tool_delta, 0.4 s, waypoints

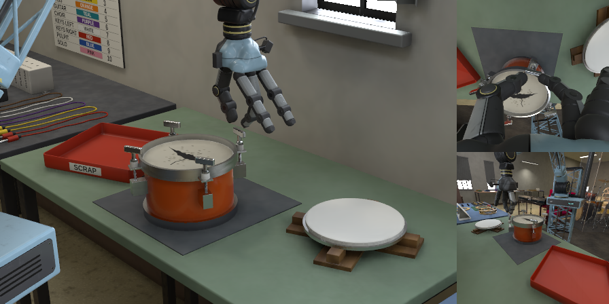R 9 548 1570, 0 100 0, 66 0 -75, 20, tips 0 -23 176, 30 125 157, 0 21 178, -30 125 157. Camera 1555, -1 37 93, 100 3 0

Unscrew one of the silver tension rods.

R500500502500500592501t500500500i500500500m500500500r500500500
